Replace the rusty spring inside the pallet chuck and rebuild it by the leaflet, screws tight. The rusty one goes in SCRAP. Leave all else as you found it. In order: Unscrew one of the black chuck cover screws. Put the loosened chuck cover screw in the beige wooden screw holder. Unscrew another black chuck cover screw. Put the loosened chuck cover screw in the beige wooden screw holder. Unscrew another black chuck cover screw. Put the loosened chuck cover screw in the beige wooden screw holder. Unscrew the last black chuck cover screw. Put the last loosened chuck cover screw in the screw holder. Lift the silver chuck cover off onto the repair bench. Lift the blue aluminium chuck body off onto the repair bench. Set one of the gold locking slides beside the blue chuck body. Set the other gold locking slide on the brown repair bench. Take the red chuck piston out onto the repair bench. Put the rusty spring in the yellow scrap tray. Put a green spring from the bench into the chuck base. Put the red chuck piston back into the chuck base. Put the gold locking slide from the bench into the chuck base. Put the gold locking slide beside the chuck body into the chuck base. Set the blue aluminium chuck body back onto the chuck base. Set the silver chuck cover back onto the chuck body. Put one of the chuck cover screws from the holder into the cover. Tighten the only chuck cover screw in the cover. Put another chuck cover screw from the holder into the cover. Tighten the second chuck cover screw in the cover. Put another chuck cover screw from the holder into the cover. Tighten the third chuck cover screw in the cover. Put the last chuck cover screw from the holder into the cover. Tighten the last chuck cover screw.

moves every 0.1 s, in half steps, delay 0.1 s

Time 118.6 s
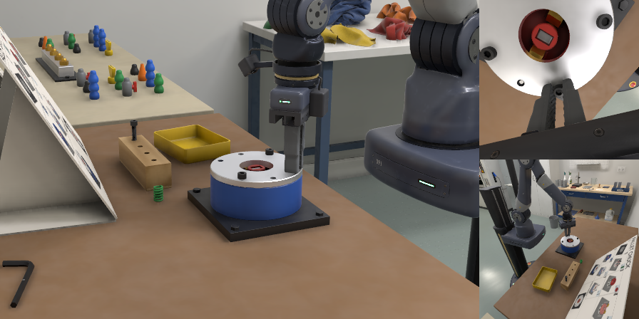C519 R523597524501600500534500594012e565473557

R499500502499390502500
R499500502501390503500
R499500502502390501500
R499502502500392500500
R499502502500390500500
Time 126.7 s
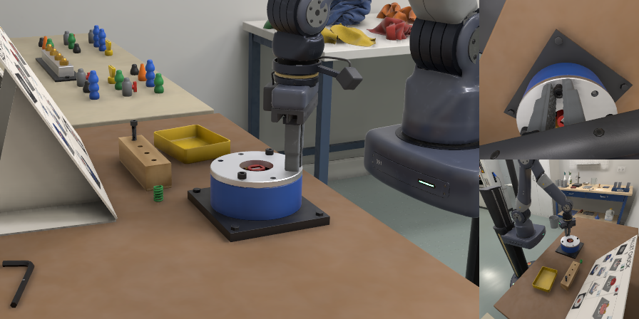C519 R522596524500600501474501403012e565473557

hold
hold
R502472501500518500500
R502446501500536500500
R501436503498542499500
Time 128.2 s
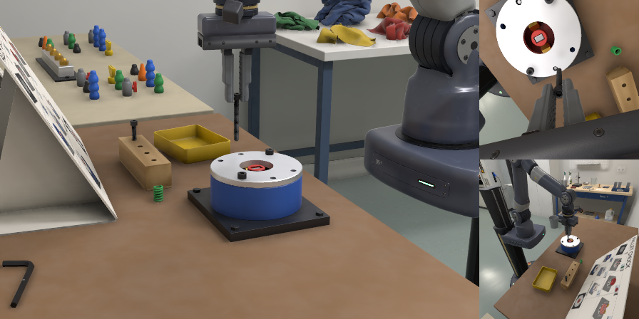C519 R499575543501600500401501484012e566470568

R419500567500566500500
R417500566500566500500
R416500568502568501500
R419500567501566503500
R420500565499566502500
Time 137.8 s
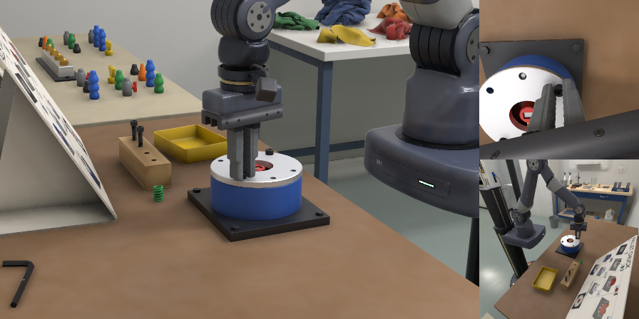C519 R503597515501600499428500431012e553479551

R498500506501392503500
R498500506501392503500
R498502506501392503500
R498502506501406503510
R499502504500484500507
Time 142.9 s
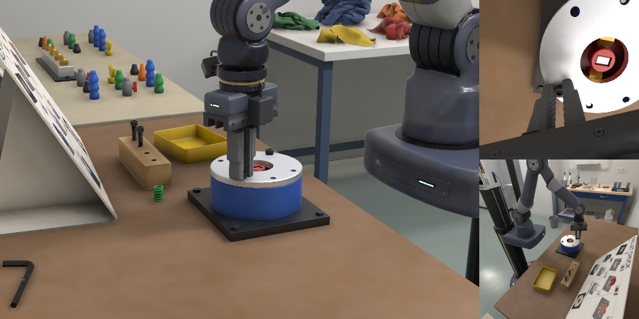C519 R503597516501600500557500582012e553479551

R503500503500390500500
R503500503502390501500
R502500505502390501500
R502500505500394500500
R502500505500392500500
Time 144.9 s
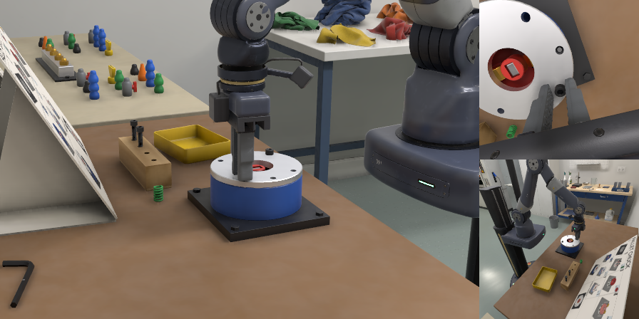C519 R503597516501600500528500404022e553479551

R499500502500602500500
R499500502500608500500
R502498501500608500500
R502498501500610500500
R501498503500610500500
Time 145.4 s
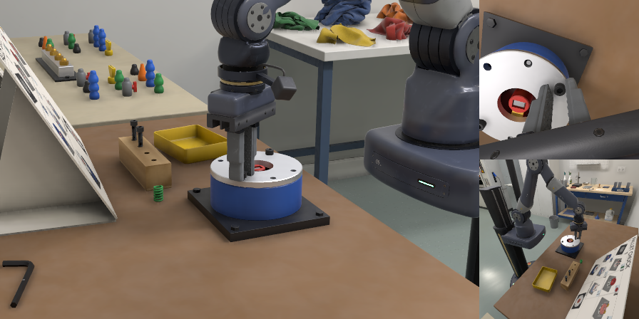C519 R503597516500600500438500422019e553479551

R499498502501610498500
R500500500501608498500
R502500501500608500500
R501498503500608500500
R501498503498610499500
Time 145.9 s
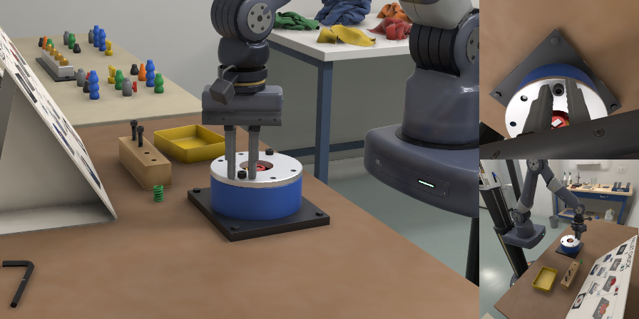C519 R503597516501600501401500515019e553479551

R501500503498608499500
R501500503500608500500
R500498500500610500500
R500498500500610500500
R499498502500610500500
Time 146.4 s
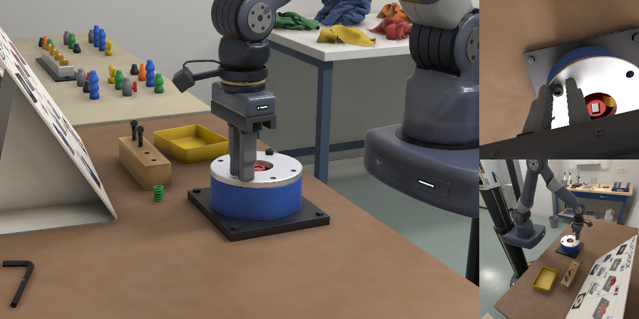C519 R503597516500600500463500593019e553479551

R501500503498610499500
R502500501498610499500
R502498501500608500500
R499498502500608500500
R499500502498608499500
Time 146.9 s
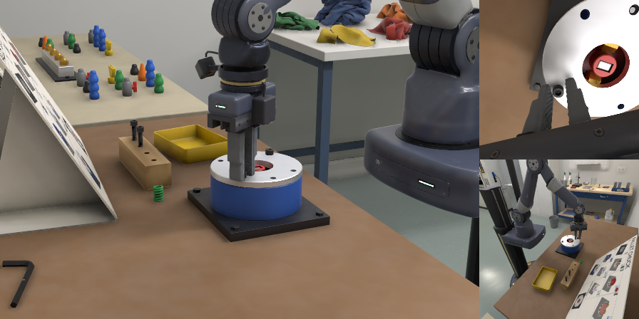C519 R503597516500600500562499578019e553479551

R501500503498608499500
R501498503500608500500
R500498500500608500500
R500498500500608500500
R501500503500608500500
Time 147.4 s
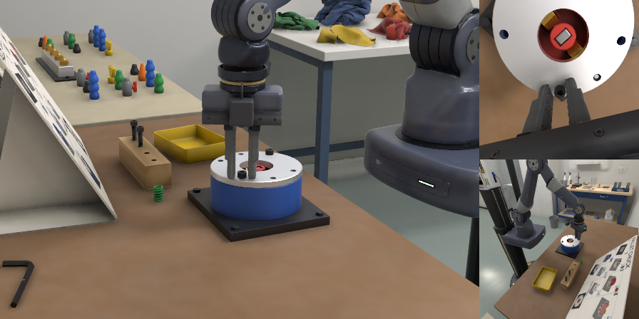C519 R503597516500600500599500485019e553479551

R501500503498600499500
R502498501498564499500
R502498501500524500500
hold
R499500502500500500481
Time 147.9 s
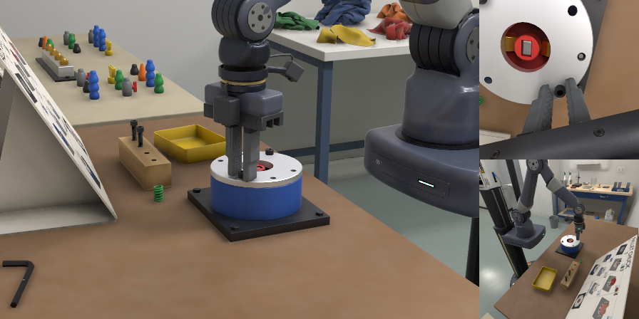C519 R503597516500600500574500432019e553479551

hold
hold
hold
hold
hold
R499498504500452500500
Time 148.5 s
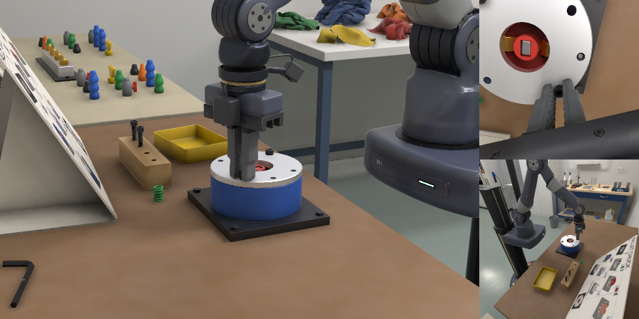C519 R503597516501600500574500432012e553479551

R499498504500406500500
R499498502500392500500
R499498502499392502500
R499498502499390502500
R501498503499392502500
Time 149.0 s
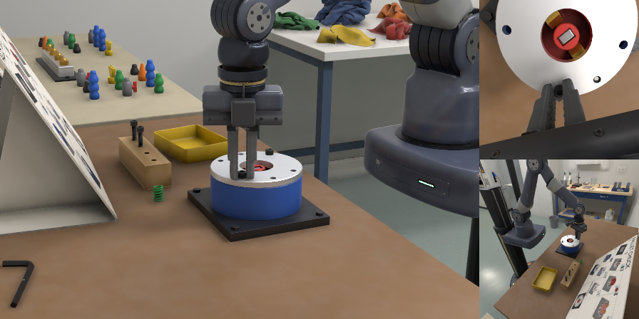C519 R503597516501600500599499513012e553479551

R501498503500390500500
R501498503502390501500
R501498503501392503500
R501500503500392500500
R502500505500390500500
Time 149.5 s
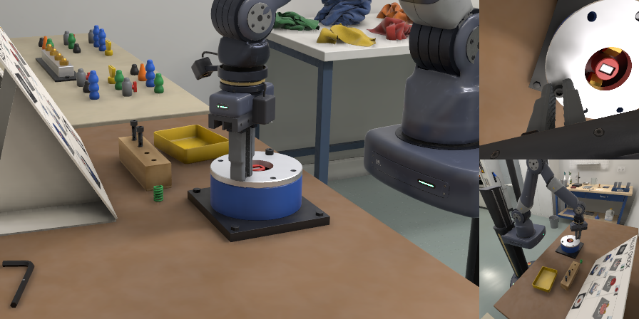C519 R503597516500600500538500592012e553479551

R502500505500392500500
R502500505502390501500
R502500505502390501500
R502500505502392501500
R502500505502390501500
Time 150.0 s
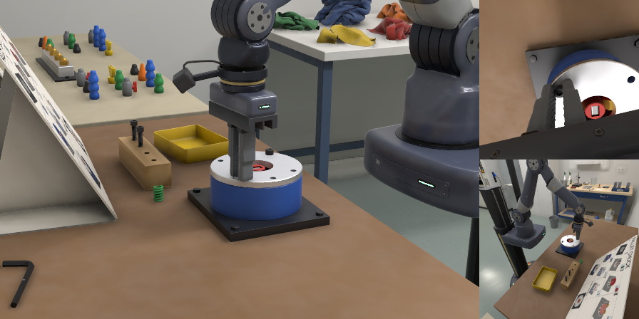C519 R503597515500600500439501580012e553479551

R502500505502392501500
R502500507502392501500
R502500507502392501500
R500500506502392501500
R500500506502390501500
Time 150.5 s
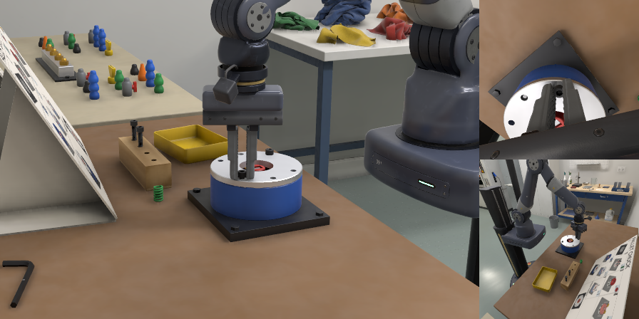C519 R503597515501600500401501488012e553479551

R500500506501392503500
R500500506501392503500
R500500506499390502500
R500500506500390500500
R498500506502390501500
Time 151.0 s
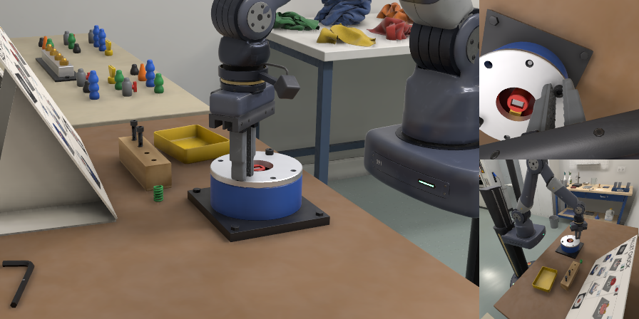C519 R503597516501600499461500408012e553479551

R498500506501392503500
R498500506501406503510
R499500504500482500507
R499500502500566500500
R501500503500604500500
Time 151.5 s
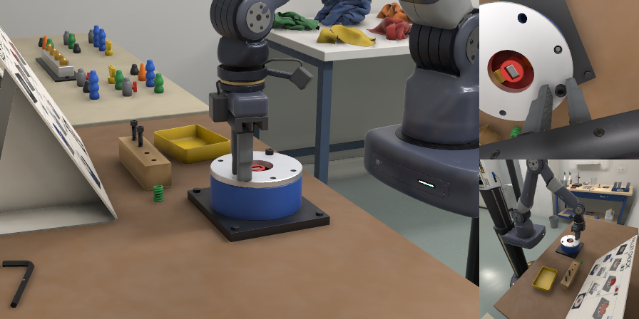C519 R503597516501600500515500401019e553479551

R502500501500608500500
R500498500500608500500
R499498502500608500500
R501498503500610500500
R501498503500608500500
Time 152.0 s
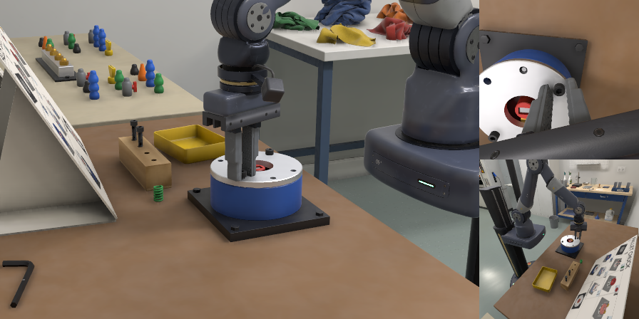C519 R503597516501600500429500429019e553479551

R502500501500608500500
R500500500498608499500
R500500500498608499500
R501498503501610498500
R501498503501610498500
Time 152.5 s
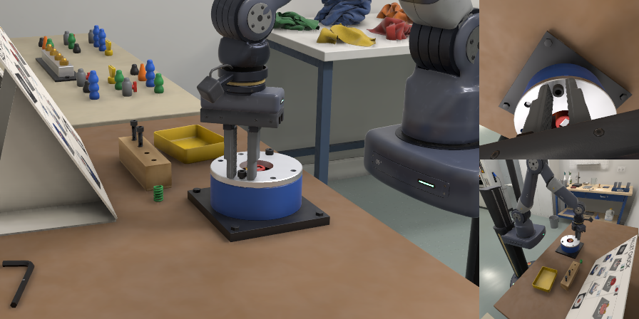C519 R503597516500600500406500535019e553479551

R501498503500610500500
R501500503500610500500
R500500500498608499500
R500498500498610499500
R501498503500608500500
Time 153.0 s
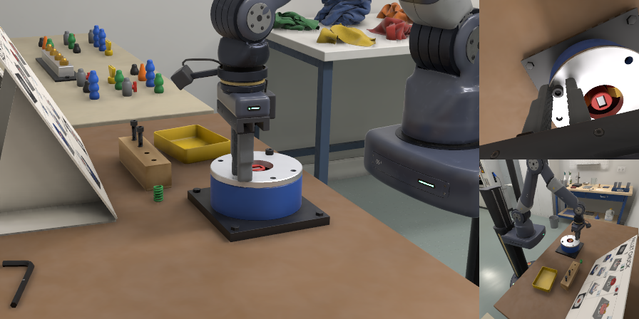C519 R503597516501600500484500599019e553479551

R501500503500608500500
R501500503500610500500
R499498502500610500500
R500498500500610500500
R502498501498610499500
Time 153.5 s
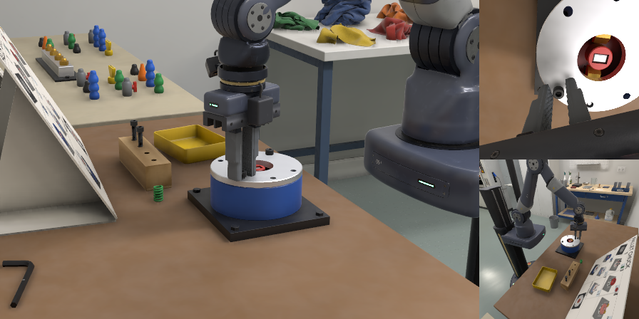C519 R503597516500600500577499564019e553479551

R501500503498608499500
R499500502500608500500
R500498500500608500500
R502498501500610500500
R501498503500602500500
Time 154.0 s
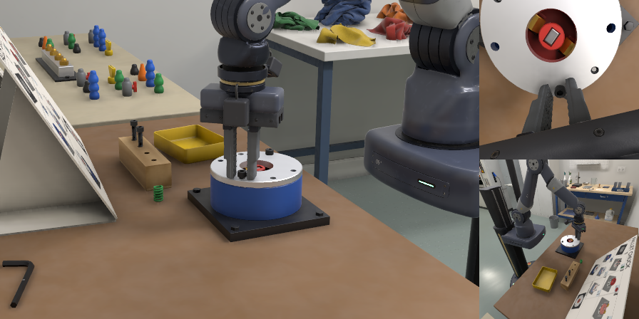C519 R503597516501600500594500465019e553479551

R501500503500562500500
hold
hold
R500498500500500500481
hold
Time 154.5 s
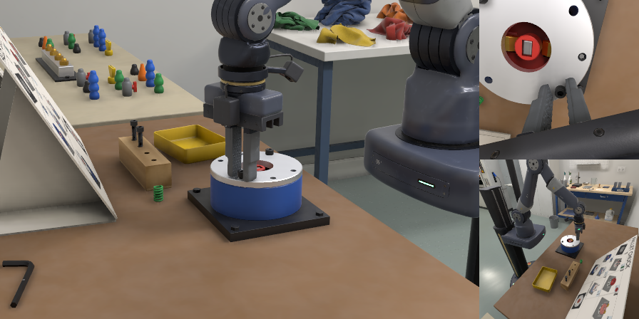C519 R503597516500600500574500433019e553479551

hold
hold
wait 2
R499498504500454500500
R499498504500406500500
R499500504499390502500
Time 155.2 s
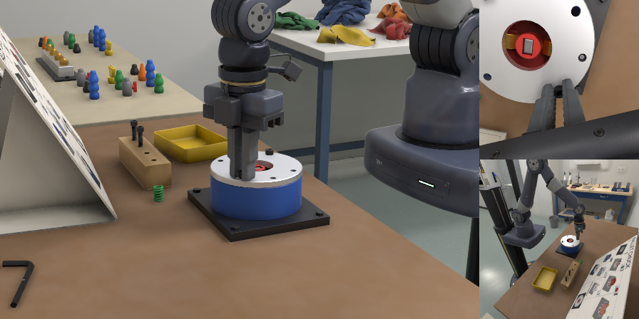C519 R503597516501600500582500443012e553479551

R499500502499390502500
R501500503500390500500
R501500503500390500500
R501500503500388500500
R501500503500392500500
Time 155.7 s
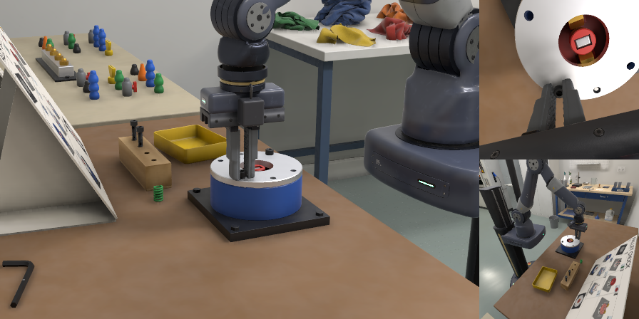C519 R503597516501600500594499533012e553479551

R501500503499392502500
R501500503499392502500
R501500504502390501500
R502500505502390501500
R502500505500392500500
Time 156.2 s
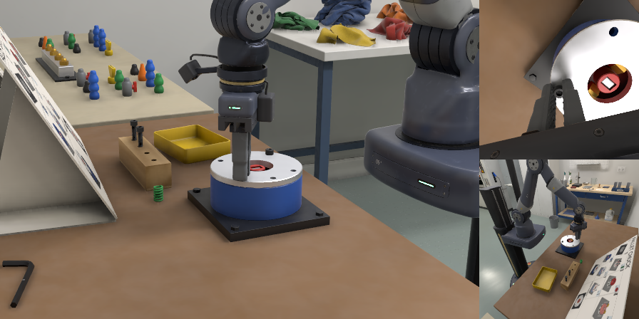C519 R503597516501600500508500600012e553479551

R502500505500392500500
R502500505502390501500
R502500505502390501500
R502500505502392501500
R502500507502392501500
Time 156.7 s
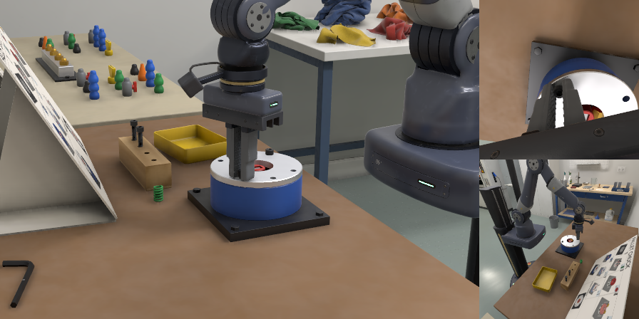C519 R503597515501600500418501557012e553479551

R502500507502390501500
R500500506501390503500
R500500506501390503500
R500500506502392501500
R500500506502392501500
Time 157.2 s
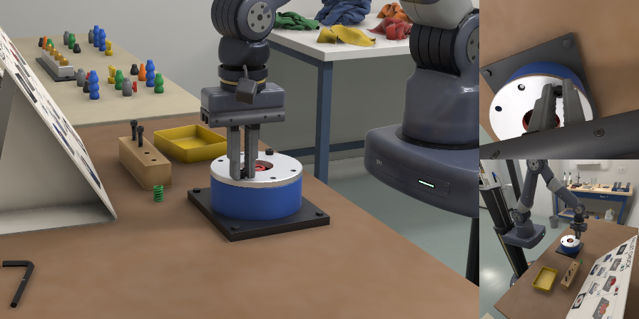C519 R503597515501600500410501457012e553479551

R500500506499392502500
R500500506499392502500
R498500506501390503500
R498500506501388503500
R499500504502406501510
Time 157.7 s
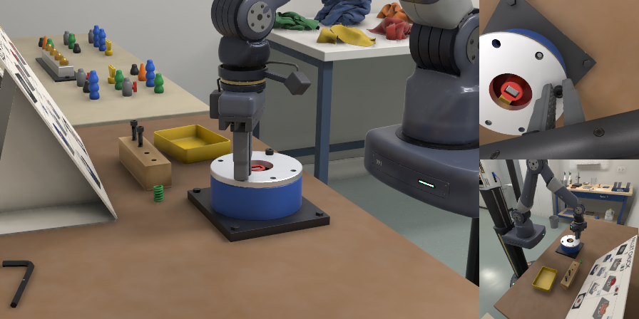C519 R503597516501600500491500400012e553479551

R499500504502484501508
R499500504500566500500
R501500503500602500500
R501500503500608500500
R502498501500610500500
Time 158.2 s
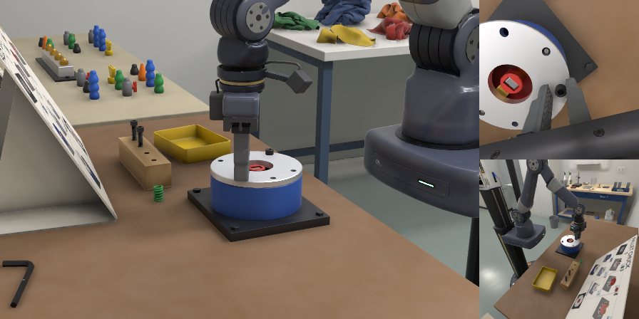C519 R503597516501600500485500401020e553479551

R500498500500612500500
R499498502500608500500
R499500502500608500500
R501500503500608500500
R502498501500608500500
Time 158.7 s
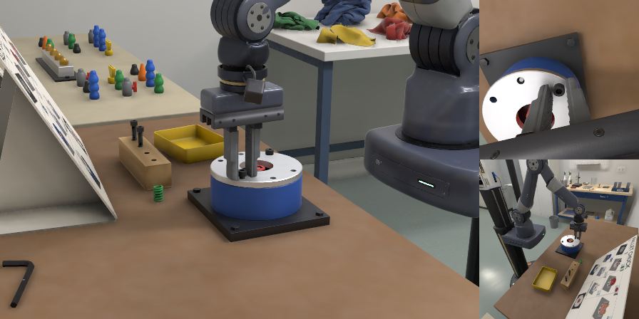C519 R503597516501600500407501464020e553479551

R502498501500610500500
R500498500498610499500
R499500502498610499500
R501500503500608500500
R501498503500610500500
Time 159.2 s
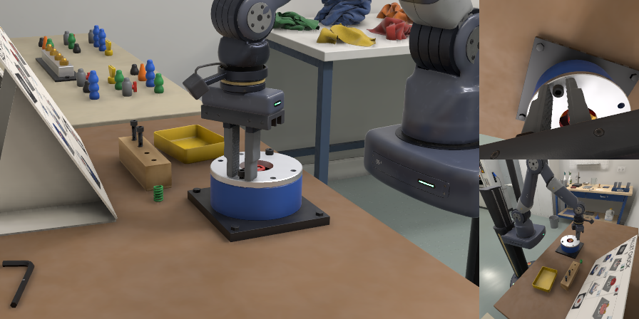C519 R503597516501600500422500562020e553479551

R500498500500610500500
R499500502498608499500
R501500503498610499500
R501498503500608500500
R502498501500610500500
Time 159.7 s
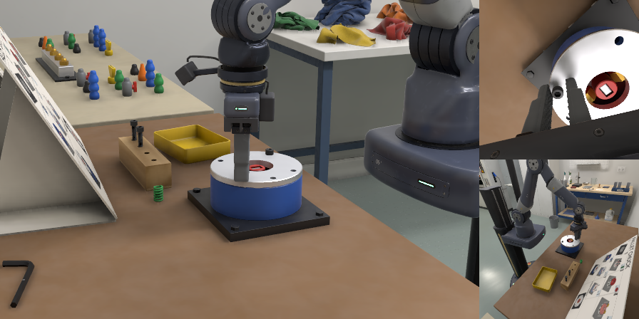C519 R503597516500600500514500599020e553479551

R500498500498608499500
R499498502498608499500
R501500503500610500500
R502500501500610500500
R502500501498608499500
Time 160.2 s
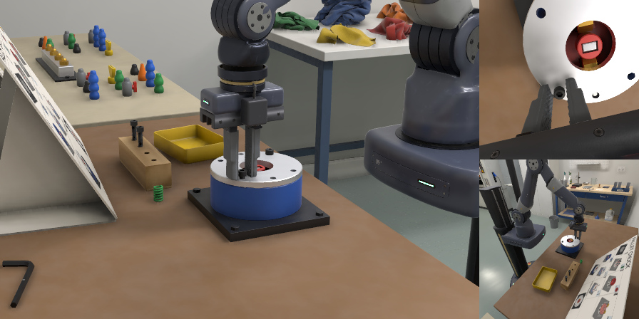C519 R503597516500600500593500537020e553479551

R499498502498608499500
R499498502501608498500
R501498503500600500500
R501500503500564500500
R502500501500520500500
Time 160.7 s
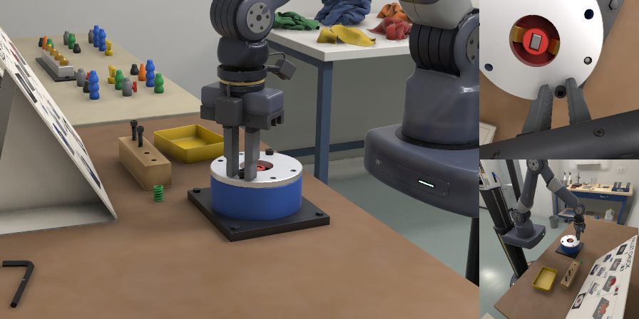C519 R503597516501600500580500440020e553479551

hold
R501498503500500500481
hold
hold
hold
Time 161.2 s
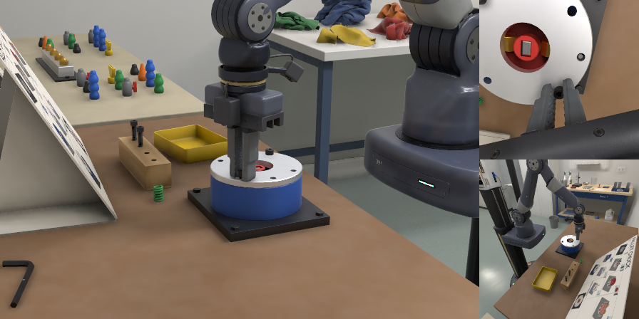C519 R503597516501600500574500433013e553479551

hold
hold
R499498502500454500500
R499498502500408500500
R499498502499394502500
R499498502499392502500
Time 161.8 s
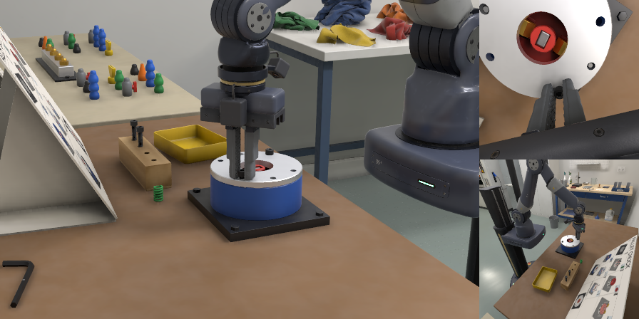C519 R503597516501600500596499471012e553479551

R499498502500390500500
R501498503500392500500
R501498503499390502500
R501498503499390502500
R501500503500392500500
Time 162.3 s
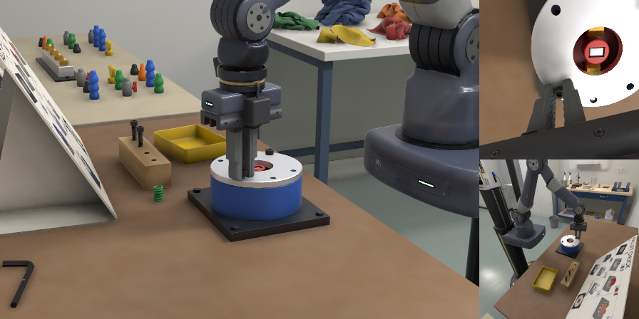C519 R503597516501600500573500569012e553479551

R503500503502392501500
R503500503502390501500
R503500503500390500500
R502500505500392500500
R502500505502390501500
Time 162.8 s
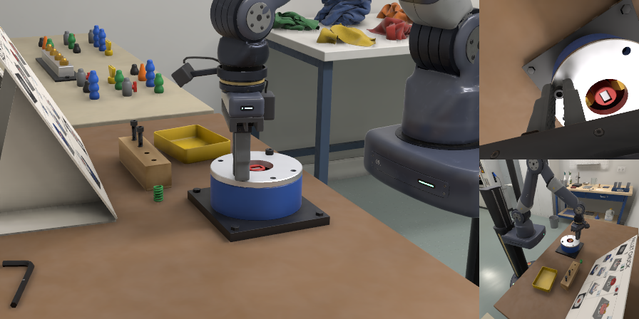C519 R503597516500600500478500597012e553479551

R502500505502390501500
R502500505502390501500
R502500507502390501500
R502500507502392501500
R502500507502392501500
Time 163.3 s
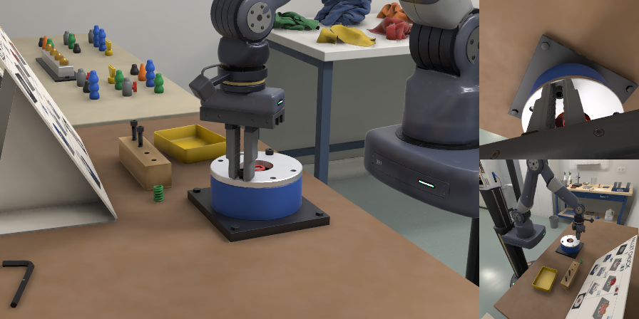C519 R503597515501600500404501529012e553479551

R502500507502392501500
R500500506502390501500
R500500506501392503500
R500500506501390503500
R500500506502396501500
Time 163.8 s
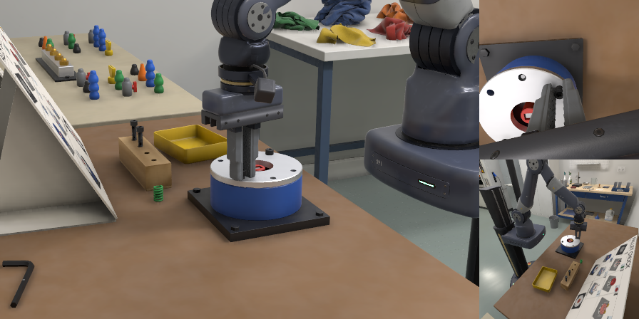C519 R503597515501600500426500433012e553479551

R498496506500422500500
R498492506500450500500
R498492506499476502500
hold
hold
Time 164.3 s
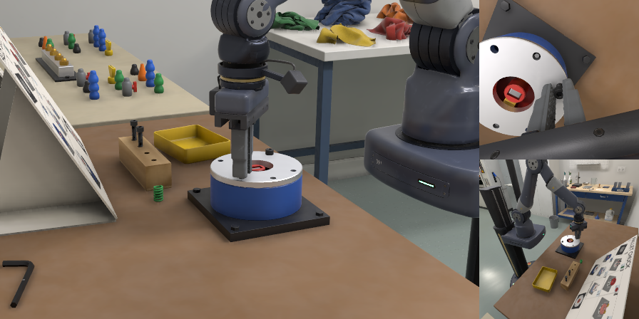C519 R503596516501600499470500405012e553479552

hold
R499472502502518501500
R499446502502536501500
R499436502500542500500
R499436502500542500500
R498438506500542500500
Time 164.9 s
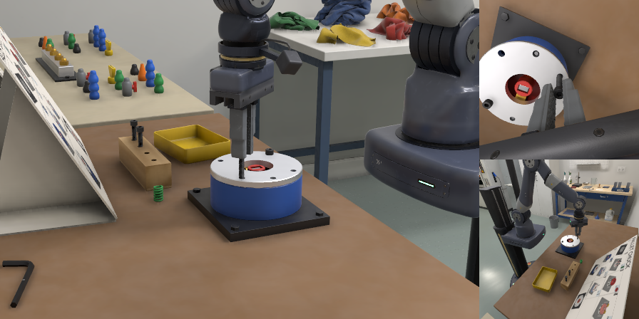C519 R503587516501600500451500413012e558476555

R492446512500544500500
R477464530500552500500
R462484548500560500500
R453494560500562500500
R449498567500564500500
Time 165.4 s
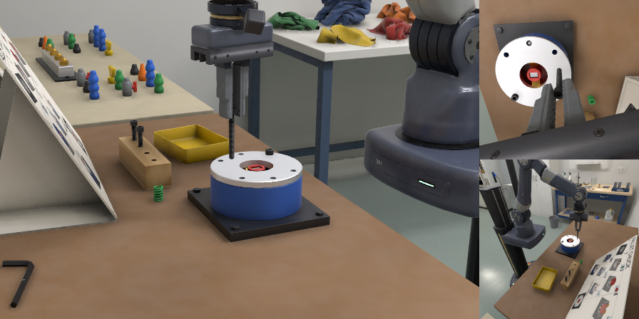C519 R498575522500600500416500445012e561473560

R446500568500566500500
R447500564500566500500
R449500567500566500500
R449498567502564501500
R449498567502566501500
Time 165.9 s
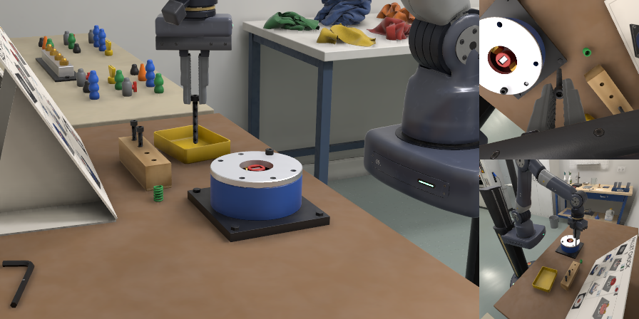C519 R484575540501600499400501506012e554475565

R449500565500566500500
R446500568500566500500
R447502566500564500500
R454508558502562501500
R464520549502558501500
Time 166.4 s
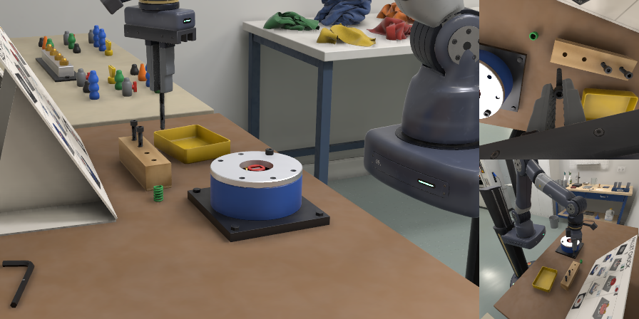C519 R469575559501600500423501564012e544480571

R475540534500554500500
R484554522499546502500
R492536510499526502500
hold
hold
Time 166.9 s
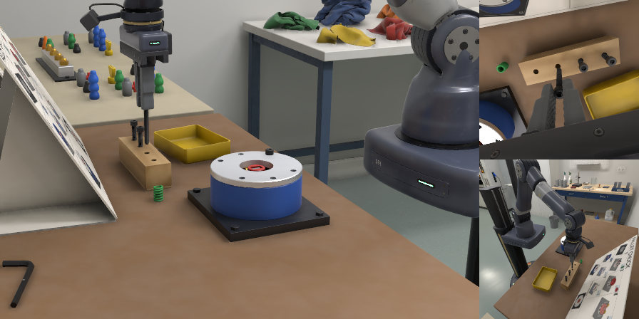C519 R463585567501600500458500591012e536485574

hold
hold
R503500499
hold
R503498499
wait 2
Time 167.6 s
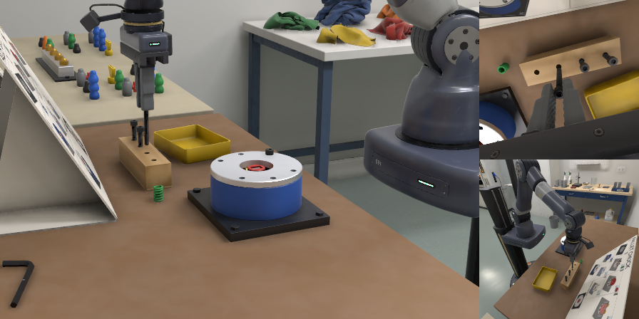C519 R463585567500600500458500591012e536485574

hold
R502510501
R502522501
R500524500
R501524498
R503534499
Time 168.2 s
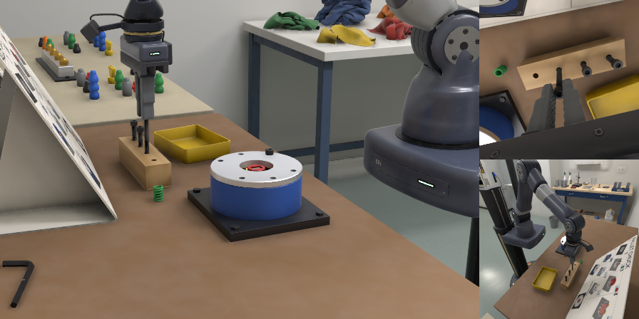C519 R463589567501600500458500591012e535486573

R502544501
R501536503
R501524503
R502510501
hold
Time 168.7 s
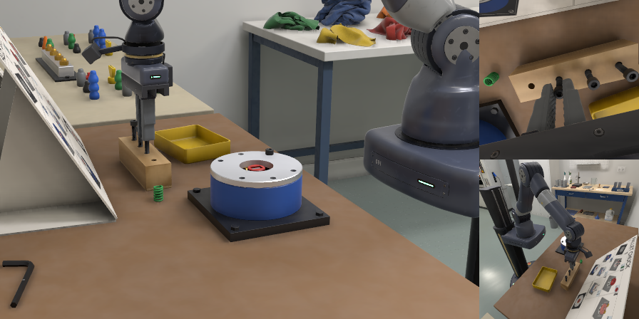C519 R463599567501600500458500591012e531489573

hold
R502498501502500501510
hold
hold
hold
